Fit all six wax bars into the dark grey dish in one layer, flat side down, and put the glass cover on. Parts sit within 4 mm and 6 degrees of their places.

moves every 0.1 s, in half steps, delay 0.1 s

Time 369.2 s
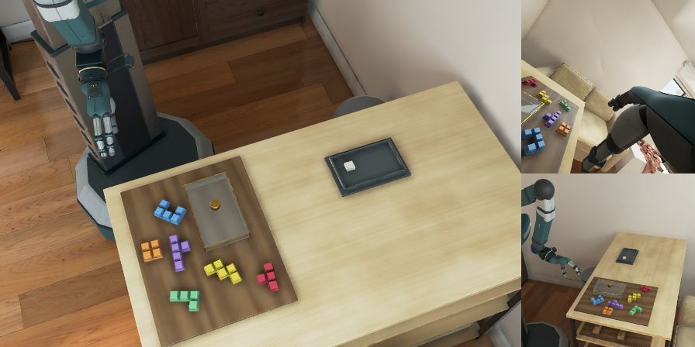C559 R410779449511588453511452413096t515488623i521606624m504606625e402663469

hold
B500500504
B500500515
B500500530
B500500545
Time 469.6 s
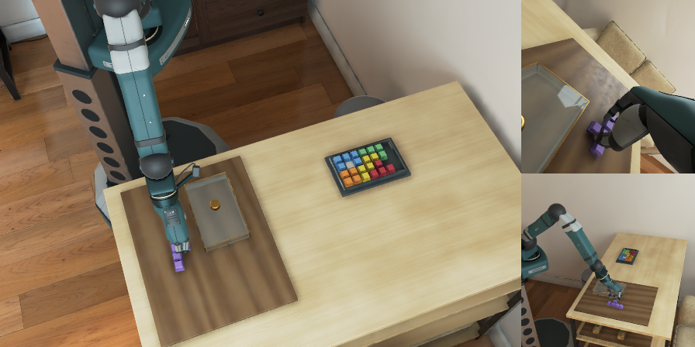C559 R448827406497600505524506403014t515526624i516567625m506543574e427703482

R500518500500500500500
R500520500
R500520500
R500516500
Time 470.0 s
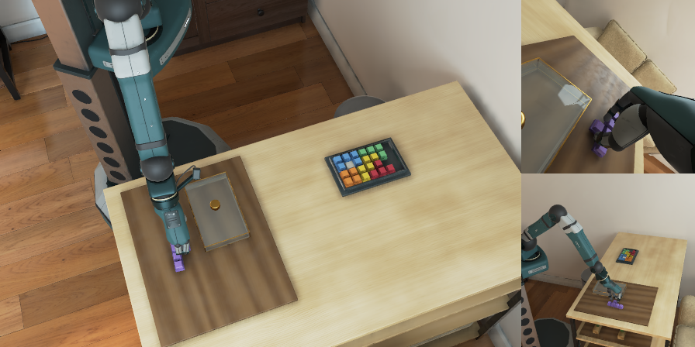C559 R448830405497600505524506403014t515526624i516567625m506543574e428705480

R500510500
R500504500
hold
Rt500504500i500496500
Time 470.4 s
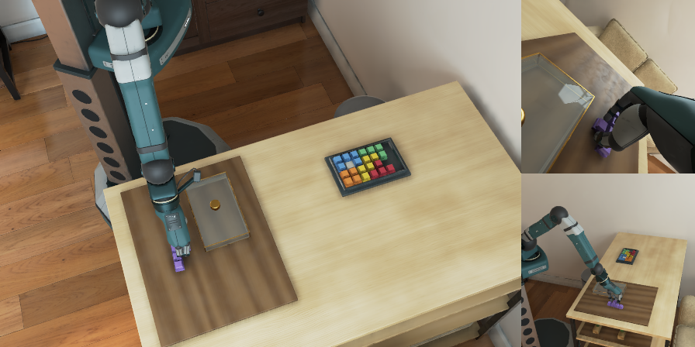C559 R448833405497600505524506403014t515526624i516567625m506543574e428707479

hold
Rt500504500
Rt500504500i500496500
Ri500496500
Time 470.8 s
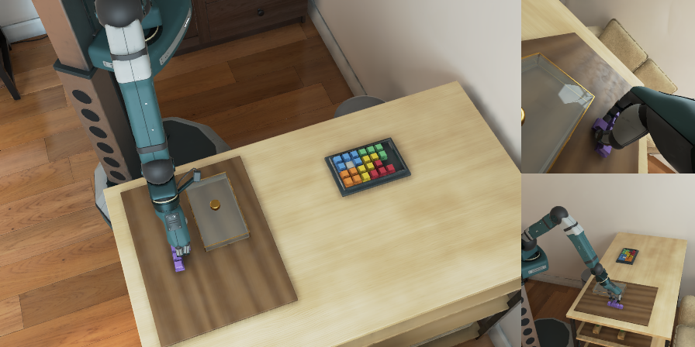C559 R448833405497600505524506403008t516530624i516563625m506543574e428707479

Rt500503500i500496500
Rt500502499i500498499m500500499
Ri500497499m500500497
Rt500505499i501495499
Rm500500497
Rm500500497
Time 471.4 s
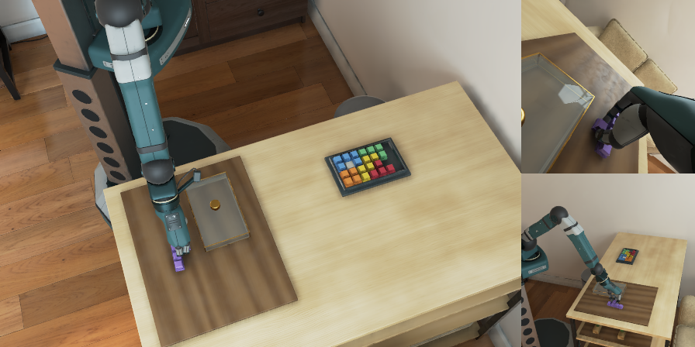C559 R448833405497600505524506403006t515531624i516561626m507543572e428706479

Rm500500497
hold
R500502502500498502500
R500500502498490506500
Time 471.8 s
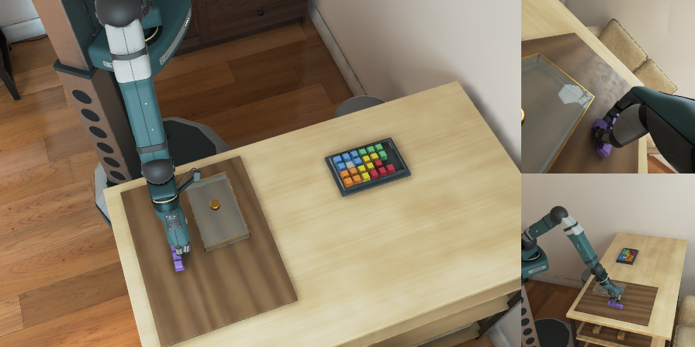C559 R448833405497600505525506403006t515531624i516561626m507543569e428706479

R500500502496480512500
R498500504494470518500
R498500506491462522500
R496502508487458526500
